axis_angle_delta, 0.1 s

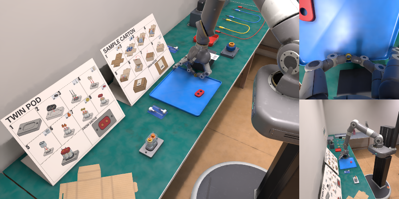R 408 -390 12, 6 -2 -100, 94 -34 7, 11, tips 0 -20 158, 30 118 162, 0 14 160, -30 116 163. Camera 289 750 880, 23 -69 -68, -95 -31 -1

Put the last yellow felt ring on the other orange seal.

position: 0.0 0.0 0.0; gripper: 0.7; thumb: 0.0 0.1 0.0; index: 0.0 -0.5 0.4; middle: 0.0 -0.2 -0.1; ring: 0.0 -0.3 0.3
